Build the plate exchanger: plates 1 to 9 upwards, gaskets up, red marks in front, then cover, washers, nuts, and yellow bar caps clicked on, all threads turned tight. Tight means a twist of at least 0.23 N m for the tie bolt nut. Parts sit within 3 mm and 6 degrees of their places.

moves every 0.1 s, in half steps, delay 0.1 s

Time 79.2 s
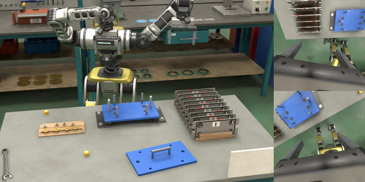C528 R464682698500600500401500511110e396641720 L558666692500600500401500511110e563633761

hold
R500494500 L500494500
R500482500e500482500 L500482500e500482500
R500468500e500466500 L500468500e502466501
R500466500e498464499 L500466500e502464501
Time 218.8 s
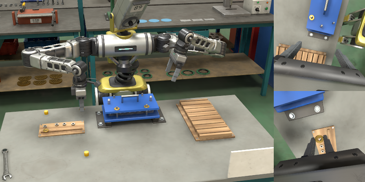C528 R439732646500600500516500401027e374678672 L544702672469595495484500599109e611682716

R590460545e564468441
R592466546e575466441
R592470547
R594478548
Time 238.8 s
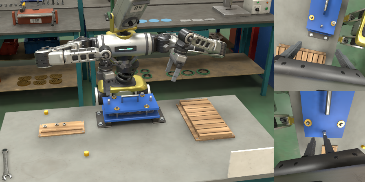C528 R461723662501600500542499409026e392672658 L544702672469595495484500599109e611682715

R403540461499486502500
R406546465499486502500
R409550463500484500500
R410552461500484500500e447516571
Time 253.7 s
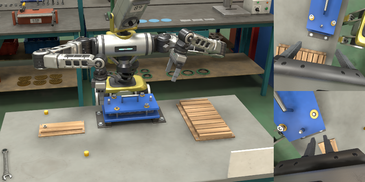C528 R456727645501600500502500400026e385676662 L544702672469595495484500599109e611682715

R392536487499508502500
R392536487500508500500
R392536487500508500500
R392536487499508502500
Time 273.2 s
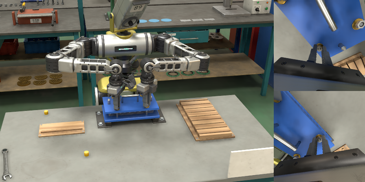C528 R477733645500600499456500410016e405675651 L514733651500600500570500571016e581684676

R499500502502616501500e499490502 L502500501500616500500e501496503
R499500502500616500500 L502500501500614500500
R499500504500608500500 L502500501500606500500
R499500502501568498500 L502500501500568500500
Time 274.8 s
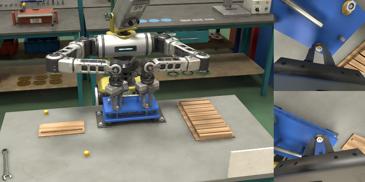C528 R477734646500600500439500421026e405676651 L514733651500600500582500557026e582684676

R498500499500386500500e500502500 L500500500500384500500
R500500500500386500500 L500500500500386500500
R500500500500386500500 L500500500500386500500e502498501
R500500500500386500500 L500500500500386500500
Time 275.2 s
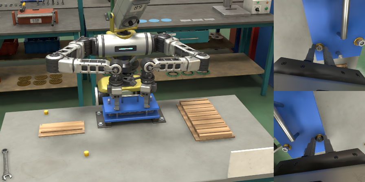C528 R477733646500600500518500402026e405676651 L514733651500600500513500599026e582685676

R500500500500384500500e500500500 L500500500500386500500
R500500500500384500500 L500500500500386500500
R500500500498386499500 L500500500500386500500e502500501
R500500500500386500500 L500500500499386502500
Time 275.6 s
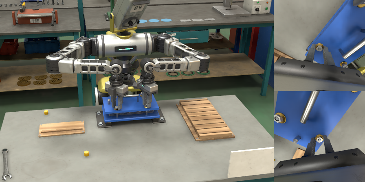C528 R477733646500600500585500448026e405677651 L514733651500600500435500576026e581685676

R500500500500386500500 L500500500499386502500
R500500500500386500500e500502500 L500500500500386500500e502500501
R500500500500386500500 L500500500500386500500
R500500500500386500500 L498500499500386500500
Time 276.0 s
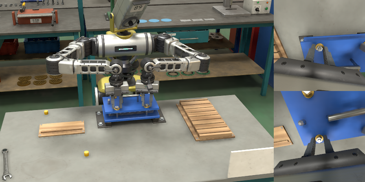C528 R477733646500600500592500538026e405678651 L514733651500600499400500492026e582685676

R500500500500394500500e502498501 L500500500500392500500e502500501
R500500500500432500500 L500500500500432500500
R500500500500474500500 L500500500500474500500
hold
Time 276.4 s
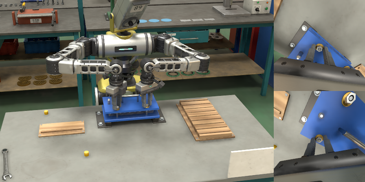C528 R477733646500600500553500585026e405678651 L514733651500600500423500436026e581685676

L500500500
R500500500500500500474 L500500500500502500474
hold
hold
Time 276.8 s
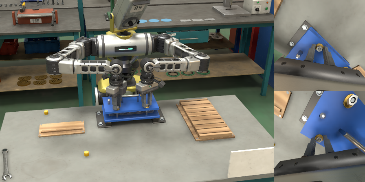C528 R477733645500600500553500585016e405678651 L514733651500600499423500436016e581685676

hold
R501500503501508498500 L500500500500508500500
R501500503501548498500 L500500500500546500500
R501500503501588498500 L500500500500588500500
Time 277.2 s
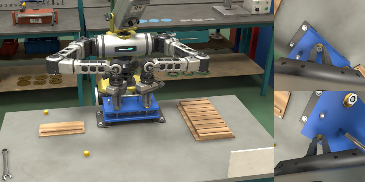C528 R477733645500600500564500577016e405678651 L514733651500600499415500447016e581685676

R501500503500610500500 L500500500500610500500
R501500503500614500500e500494500 L500500500500614500500e500492500
R501500503500616500500 L502500501500614500500
R499500502501616498500 L502500501500614500500
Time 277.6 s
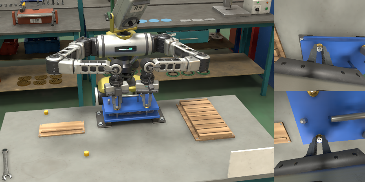C528 R477733645500600500599500517016e405678651 L514733651500600499401500515016e582685676

R499500502501616498500 L502500501500614500500
R499500502500616500500e500496500 L502500501500614500500
R499500502502616501500 L502500501500614500500
R499500502502614501500e500494500 L502500501500614500500
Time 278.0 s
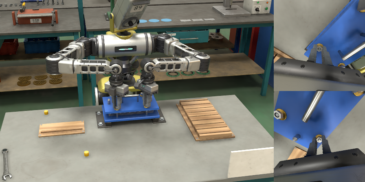C528 R477734645500600500571500430016e405677651 L514734651499600500454500589016e582685676

R499500502500614500500 L502500501501614498500
R499500502500616500500 L502500501500614500500
R499500502502616501500e498496499 L502500501500614500500e501492498
R499500502500616500500 L502500501498614499500
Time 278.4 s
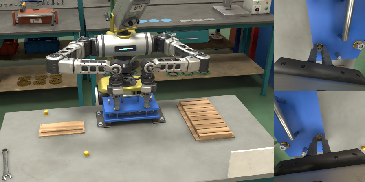C528 R477734645500600500495500400016e405677651 L514734651499600500535500594016e582684676

R499500502500616500500e497490501 L502500501498614499500
R499500502500614500500 L502500501498614499500
R499500502500614500500 L502500501500614500500
R499500502501614498500 L502500501500614500500
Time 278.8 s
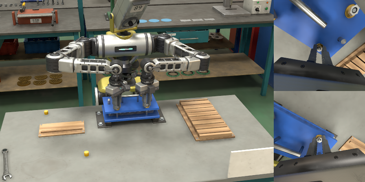C528 R477734645500600500430500429016e405675651 L514734651500600500589500546016e582684676

R499500502501614498500e497496501 L502500501500616500500
R499500502500608500500 L502500501498608499500
R499500502502568501500 L500500500498568499500
R501500503502526501510 L500500500500526500510
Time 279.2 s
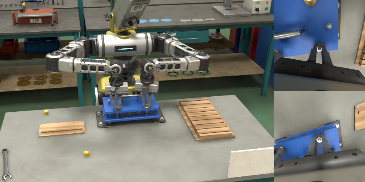C528 R477734645500600500400500499016e405675651 L514734651500600500595500470016e581684676

hold
hold
hold
hold
hold
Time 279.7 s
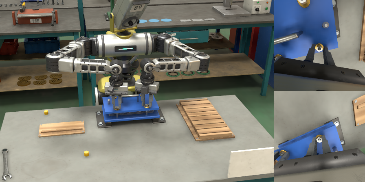C528 R477734645500600500400500504019e405675651 L514734651500600500594500465026e581685676

R499500502
L500500500
R498500499500492500500 L500500500500492500500
R500500500500454500500 L500500500500452500500
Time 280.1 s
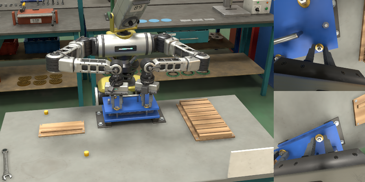C528 R477734646500600500400500504026e405675651 L514734651500600500594500466026e581685676

R500500500500412500500e500500500 L500500500500412500500e504496501
R500500500500390500500 L500500500500390500500
R500500500500386500500 L500500500500386500500
R500500500500386500500e500502500 L500500500500386500500
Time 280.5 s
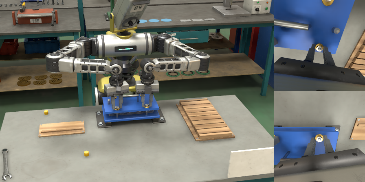C528 R477734646500600500412500452026e405675651 L514734651500600500598500519026e582684676

R501500498500386500500 L500500500500386500500
R500500500500386500500 L502500501500386500500e498494499
R500500500500386500500 L500500500500386500500
R500500500500384500500e500500500 L500500500500386500500
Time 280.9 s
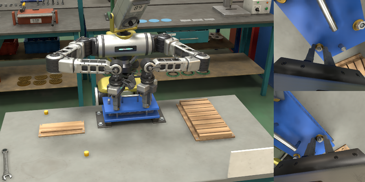C528 R477734646500600500476500403026e405676651 L514734651500600500552500585026e582684676

R500500500500384500500 L500500500500386500500
R500500500500386500500 L500500500500386500500
R500500500500386500500 L500500500502386501500
R500500500500386500500e500502500 L500500500502386501500
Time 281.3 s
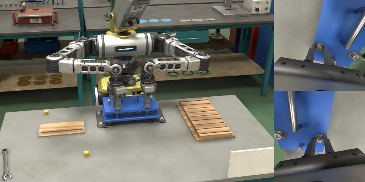C528 R477734646500600500557500418026e405677651 L514734651500600499472500596026e582685676

R500500500500386500500 L500500500500384500500
R500500500500386500500 L500500500500384500500e500496500
R500500500500386500500 L500500500500386500500
R501500498500386500500e500498500 L500500500500386500500
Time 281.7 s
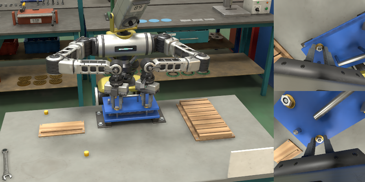C528 R477734646500600500599500487026e405678651 L514734651500600500410500543026e582685676

R500500500500386500500 L500500500500386500500
R500500500500386500500 L500500500500386500500
R500500500500394500500 L500500500500394500500
R500500500500432500500 L500500500500432500500e502496501
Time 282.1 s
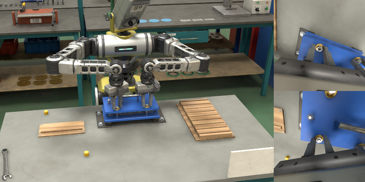C528 R477734646500600500576500565026e405678651 L514734651500600500408500461026e581686676

R500500500501474498500 L500500500500474500500
hold
R500500500500500500500
hold
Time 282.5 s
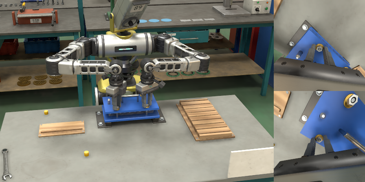C528 R477734646501600500553500585026e405679651 L514734651500600500424500435026e581685676

R500500500500500500474 L500500500500500500474
hold
hold
hold
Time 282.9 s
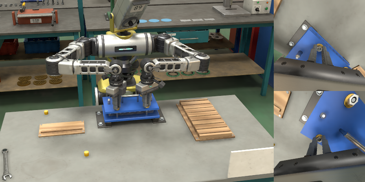C528 R477734645500600500553500585016e405679651 L514734651500600500424500435016e581685676

R501500503500526500500 L500500500500526500500
R501500503500570500500e500494500 L500500500500570500500
R501500503500602500500 L500500500500602500500
R499500502500612500500 L500500500500612500500
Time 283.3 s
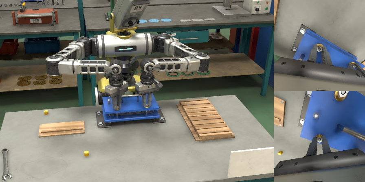C528 R477734645500600500584500555016e405678651 L514734651500600500404500474016e581685676

R499500502500614500500e500496500 L500500500500614500500
R499500502500616500500 L502500501500614500500
R499500502500616500500 L502500501500614500500
R499500502500616500500e500494500 L502500501500614500500e504496501
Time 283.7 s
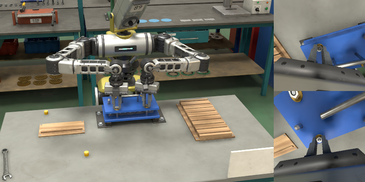C528 R477734645500600499599500485016e405678651 L514734651500600500411500545016e581685676

R499500502502616501500 L502500501500614500500
R499500502500616500500 L502500501500614500500
R499500502500614500500e500496500 L502500501500616500500
R499500502501614498500 L502500501500616500500
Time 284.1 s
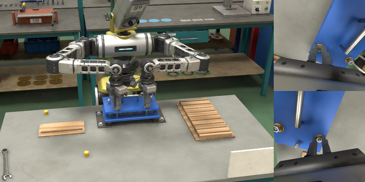C528 R477734645500600499555500417016e405677651 L514734651500600500473500596016e582685676

R499500502501616498500 L502500501500614500500
R499500502502616501500e500494500 L502500501500614500500e504496501
R499500502502616501500 L502500501500614500500
R499500502502616501500 L502500501500614500500
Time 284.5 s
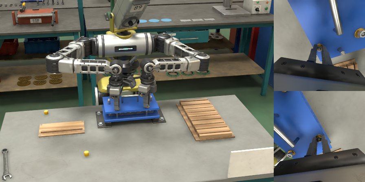C528 R477734645500600500475500403016e405676651 L514734651500600500554500584016e581685676

R499500502500616500500e502492501 L502500501500616500500
R499500502500616500500 L502500501500616500500
R499500502501614498500 L502500501500614500500e502494501
R499500502501614498500 L502500501500614500500
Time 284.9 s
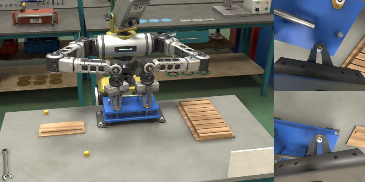C528 R477734645500600500411500454016e405675651 L514734651500600501599500516016e581685676

R499500502501590498500 L500500500500590500500
R501500503502546501500 L500500500500546500500
hold
hold
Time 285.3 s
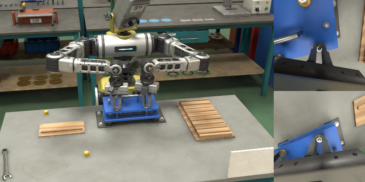C528 R477734645500600500400500504016e405675651 L514734651500600500594500466016e581684676

R501500503501500498510 L500500500500500500510
hold
hold
hold
R498500499500492500500 L500500500500492500500
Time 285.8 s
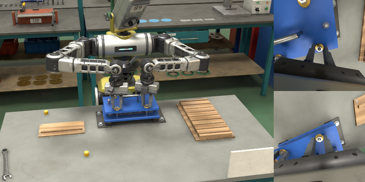C528 R477734646500600500400500504026e405675651 L514734651500600500594500466026e581684676

R498500499500454500500 L500500500500454500500
R500500500500412500500e504498499 L500500500500412500500
R500500500500390500500 L500500500500390500500
R500500500500386500500 L502500501500386500500e500494500
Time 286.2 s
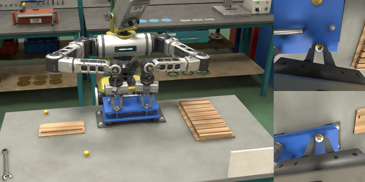C528 R477734646500600500404500472026e405675651 L514734651500600501600500498026e581685676

R500500500500386500500 L500500500500386500500
R500500500499386502500e503498499 L500500500500386500500
R500500500499386502500 L500498500500386500500
R500500500500386500500 L500500500500386500500
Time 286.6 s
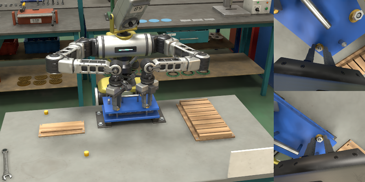C528 R477734646500600500457500410026e405676651 L514734651500600500569500573026e582684676

R500500500500386500500 L500500500500386500500
R501500498500386500500e500498500 L500500500500386500500
R500500500500384500500 L500500500500386500500
R500500500500386500500 L500500500500384500500
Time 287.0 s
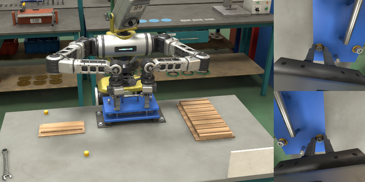C528 R477734646500600500538500408026e405677651 L514734651500600500492500600026e582685676

R500500500500386500500 L500500500500384500500
R500500500500386500500 L500500500500386500500e500498500
R500500500500386500500 L500500500500386500500
R500500500500386500500e496498501 L500500500500386500500
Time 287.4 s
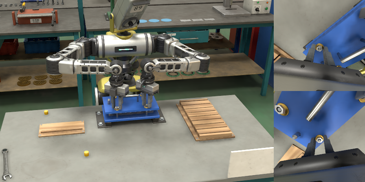C528 R477734646500600500594500467026e405678651 L514734651500600499420500561026e582685676

R500500500500386500500 L500502500502386501500
R500500500500386500500 L500500500500386500500
R500500500500386500500 L500500500500386500500e502498501
R500500500500392500500 L500500500500394500500
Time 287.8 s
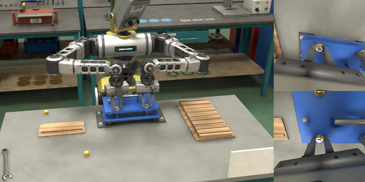C528 R477734646500600500583500556026e405679651 L514734651500600500404500471026e581686676

R500500500500432500500 L500500500500432500500
R500500500501474498500 L500500500500474500500
hold
hold
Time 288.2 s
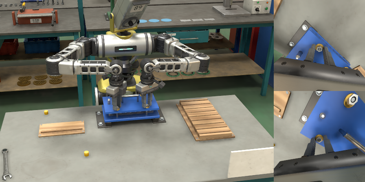C528 R477734646500600500553500585026e405679651 L514734651500600500424500436026e581686676

hold
R500500500499500502474 L500500500500500500474
hold
hold
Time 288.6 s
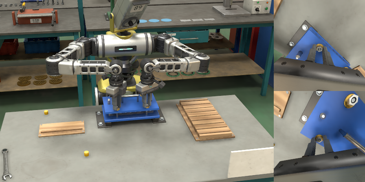C528 R477734645500600500553500585016e405679651 L514734651500600500424500435016e581686676

hold
R501500503501524498500 L499500502500524500500
R501500503501564498500e497494501 L499500502500564500500
R501500503500594500500 L499500502500594500500
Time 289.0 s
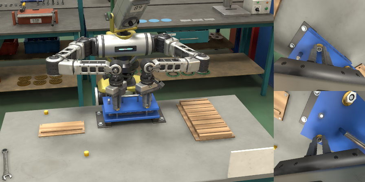C528 R477734645500600500563500577016e405679651 L514734651500600500416500445016e581686676

R502500501502604501500 L499500502500604500500
R502500501500604500500 L499500502500606500500e502494501
R500500500500604500500 L501500503500606500500
R500500500500606500500e500496500 L501500503500606500500
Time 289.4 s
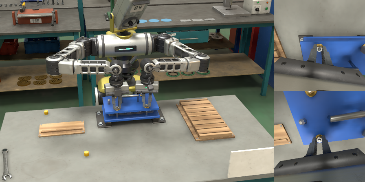C528 R477734646500600500599500514016e405678651 L514734651500600500402500517016e581685676

R500500500500606500500 L501500503500604500500
R500500500500606500500e500496500 L501500503500604500500
R499500502500606500500 L502500501500606500500
R499500502500606500500e497492501 L502500501501606498500
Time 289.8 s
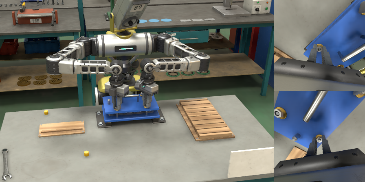C528 R477734645500600500575500433016e405678651 L514734651499600500449500586016e582685676

R499500502500604500500 L502500501501606498500
R499500502500604500500 L502500501500606500500e500494500
R499500502500606500500 L502500501500606500500
R499500502500606500500 L502500501500606500500
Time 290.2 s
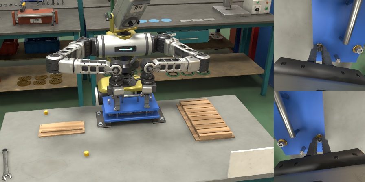C528 R477734645500600500508500400016e405676651 L514734651499600500523500597016e582685676

R499500502500606500500 L502500501500604500500
R499500502500606500500e497492501 L502500501498604499500
R499500502500606500500 L502500501498606499500
R499500502500606500500 L502500501500606500500e500494500
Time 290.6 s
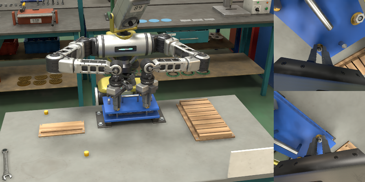C528 R477734645500600500436500423016e405676651 L514734651500600500584500554016e582685676

R499500504500606500500 L502500501500606500500
R499500504500582500500 L502500501500582500500
R499500504500542500500 L502500501500542500500
hold
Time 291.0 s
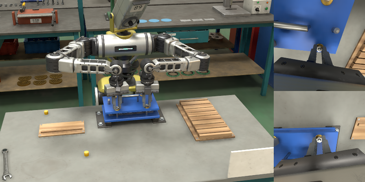C528 R477734645500600500405500469016e405675651 L514734651500600500600500501016e582684676

hold
R499500504502500501510 L500500500500500500510
hold
hold
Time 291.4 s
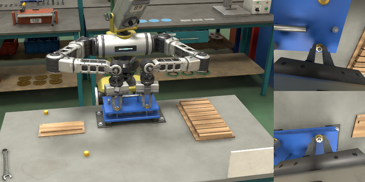C528 R477734646500600500405500470026e405675651 L514734651500600500600500500026e582684676

R500500500 L500500500
hold
R501494498 L500494500
R500488500500496500500 L500488500500496500500
R501478503498478499500 L499478502500480500500
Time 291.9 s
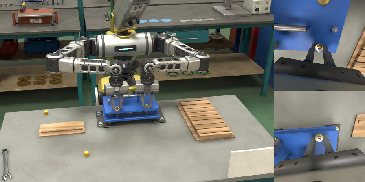C528 R477733646500600500405500469026e405675651 L514733651500600500600500501026e582684676

R501470504500456500500 L499470504500458500500
R497464508500428500500 L499462508500430500500
R498462512500408500500e499494502 L498460512500408500500e500474500
R496466518500398500500e497486503 L498466518500398500500e501472503
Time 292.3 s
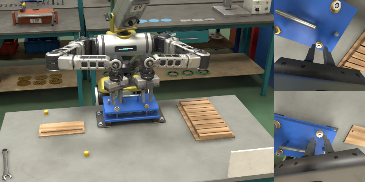C528 R477727647500600500424500435026e405673651 L514727653500600500593500538026e582682676

R496472524500396500500e497486503 L496472524500396500500
R496480530500398500500e495494503 L494482530500396500500
R494490536500398500500e497504501 L495490534500396500500
R494496538500396500500e497504501 L494496538502396501500
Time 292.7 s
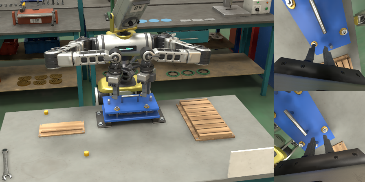C528 R476721653500600500489500401026e404671652 L513722658500600500541501591026e582677676

R493500540500396500500e496508501 L493498540502396501500
R493500540500396500500e496508501 L494500542501396498500
R493500540500396500500e500506500 L494500542500396500500
R495500540502398501500 L492500542502396501500
